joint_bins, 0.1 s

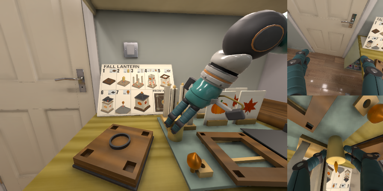R joints 84 66 -75 123 -114 58 129, 464 -104 63, 35 32 -88, -69 73 0, 43, tips 0 -30 146, 12 30 147, -12 30 147. L joints -7 71 73 138 -98 100 -53, 318 472 316, 75 15 -64, 21 -98 1, 126, tips 0 75 145, 12 -74 147, -12 -74 147. Torso joints 465. Base. Head 0 14. Camera 201 0 214, 97 0 -24, 0 -100 0

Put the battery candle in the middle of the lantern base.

128 128 128 128 128 128 128 51 128 130 127 128 130 127 128 130 127 128 128 128 128 128 128 128 255 128 128 128 128 128 128 128 128 128 128 128 128 128 128 128
